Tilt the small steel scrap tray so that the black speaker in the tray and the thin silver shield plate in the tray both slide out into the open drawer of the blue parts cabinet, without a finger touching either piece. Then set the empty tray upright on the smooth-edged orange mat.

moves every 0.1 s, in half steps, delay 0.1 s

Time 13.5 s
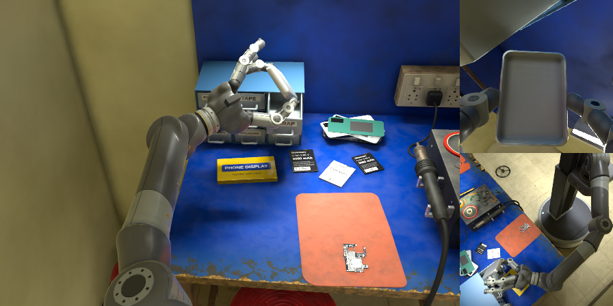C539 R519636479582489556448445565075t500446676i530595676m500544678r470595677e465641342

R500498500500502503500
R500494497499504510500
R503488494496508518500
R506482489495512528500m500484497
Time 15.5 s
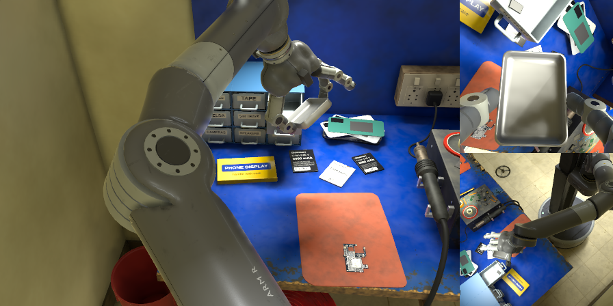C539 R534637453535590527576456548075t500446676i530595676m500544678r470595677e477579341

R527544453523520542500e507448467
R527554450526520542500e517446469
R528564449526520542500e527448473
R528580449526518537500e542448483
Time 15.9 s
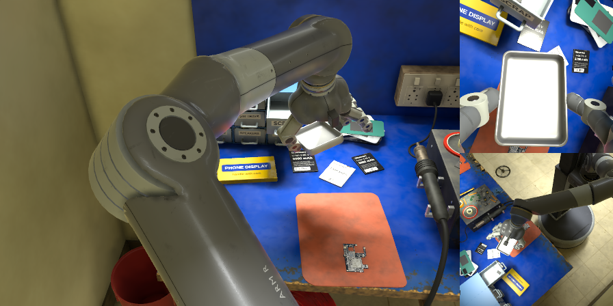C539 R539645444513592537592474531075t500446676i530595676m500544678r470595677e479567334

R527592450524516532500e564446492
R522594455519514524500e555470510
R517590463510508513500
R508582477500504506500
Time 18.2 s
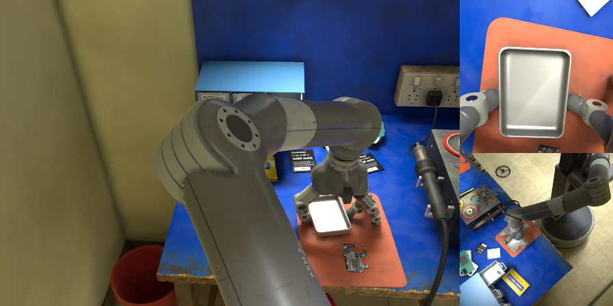C539 R547690429498599513599500512078t500445676i530595676m500546678r470595676e491580351

Rt500495501m500503500
hold
Rt500495500m500501500
R497502500
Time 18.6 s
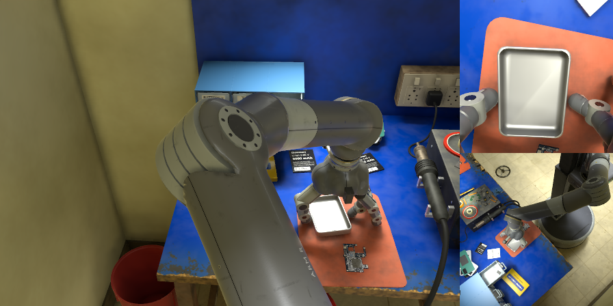C539 R547690429498599513599500512083t500442676i530595676m500549678r470595677e491580351

R497490500t500480500i500515492m500517500r500515492
R499474499t500472499i500519489m500521500r500516491
R500448497504500499500t500480499i500519489m500518500r500517490
R500428494507500501500t500493499i500516489m500509500r500516489
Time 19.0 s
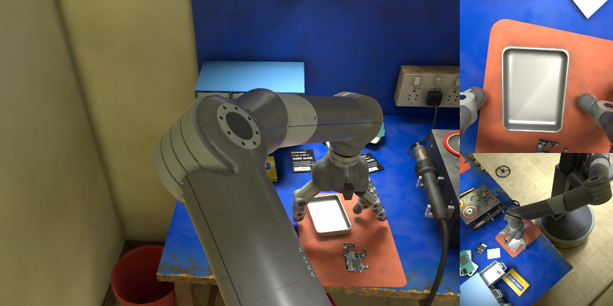C539 R547687429498599513599500512111t500427677i530606671m500562678r470605671e491578350

R498410487518500504500t500503500i500512491r500514490
R498400482533500504500t500506500r500510492e494410427
R498404473537500503500t500507500i500504496e497410415
R497420472533500504500t500505500r500502498
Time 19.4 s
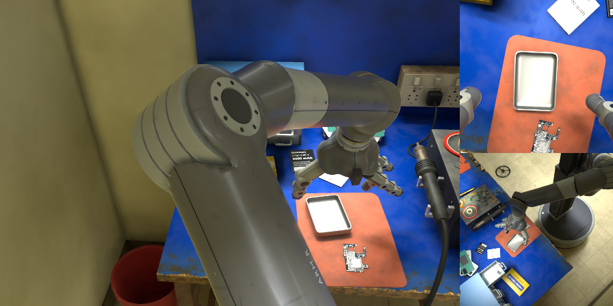C539 R546665426496595532599500512124t500423676i530623659m500570678r470623659e490563338

R500442475524500504500r500503497
R500460480513500501500i500501499
R500478489
R497494497500500500500
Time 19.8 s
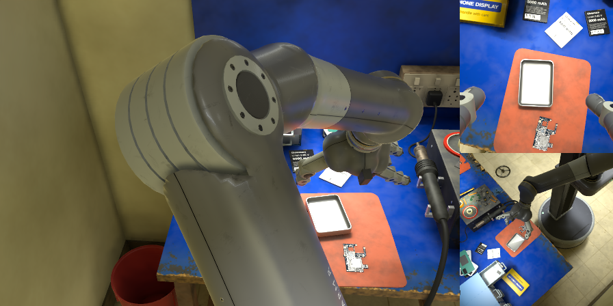C539 R546653421494588546599500512121t500427676i530624657m500570678r470622659e492548323

hold
R500500500r500504496
hold
hold
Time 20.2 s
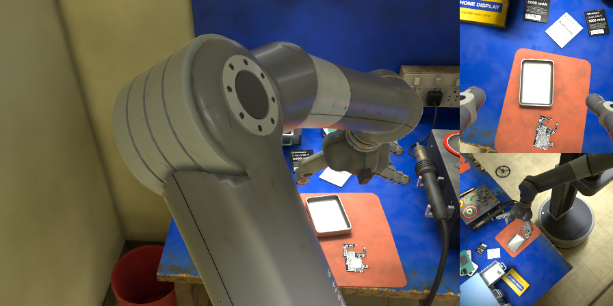C539 R546653421495588546599500512120t500427676i530624657m500570678r470622659e492548322

hold
hold
hold
hold
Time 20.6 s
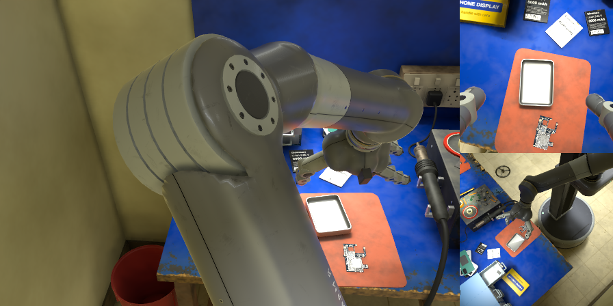C539 R546653421494588546599500512120t500427676i530624657m500570678r470622659e492548322

done
